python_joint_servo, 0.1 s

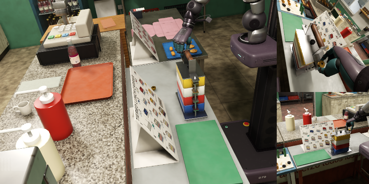R joints 22 9 21 125 51 29 -86, 441 74 252, 0 0 -100, 74 67 0, 13, tips 12 25 125, 17 62 125, 6 45 69, -10 42 62, -21 41 56. Torso joints 757. Base. Camera 688 1254 872, 1 -83 -56, -99 7 -13
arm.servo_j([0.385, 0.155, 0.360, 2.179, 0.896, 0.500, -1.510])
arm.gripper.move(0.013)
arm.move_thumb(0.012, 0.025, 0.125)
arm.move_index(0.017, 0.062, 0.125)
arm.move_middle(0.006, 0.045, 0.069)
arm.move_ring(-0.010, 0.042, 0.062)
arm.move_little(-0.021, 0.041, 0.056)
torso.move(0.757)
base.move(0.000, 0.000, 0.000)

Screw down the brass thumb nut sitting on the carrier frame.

arm.servo_j([0.384, 0.156, 0.360, 2.179, 0.896, 0.498, -1.508])
arm.gripper.move(0.000)
arm.move_thumb(0.015, 0.024, 0.125)
arm.move_index(0.016, 0.065, 0.125)
